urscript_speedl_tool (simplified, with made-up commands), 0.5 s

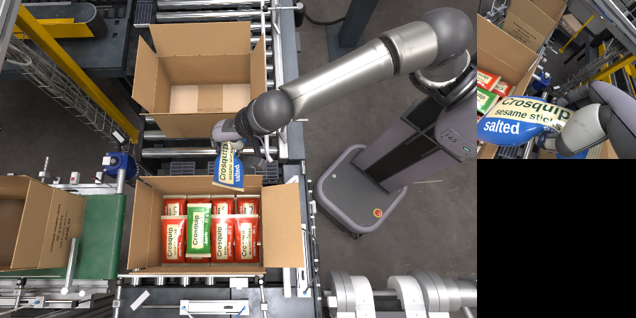R -49 638 228, 2 99 -15, -96 6 28, 22, tips 12 17 104, 18 53 106, 3 49 106, -11 44 102. Camera 1095, -3 95 31, 100 4 0

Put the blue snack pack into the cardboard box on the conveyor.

speedl(in_tool([-0.221, 0.103, -0.039, 0.09, -0.02, 0.59]), a=5)
rq_move(233)
set_thumb([0.000, 0.000, 0.000])
set_index([0.000, 0.000, 0.000])
set_middle([0.000, 0.000, 0.000])
set_ring([0.000, 0.000, 0.000])
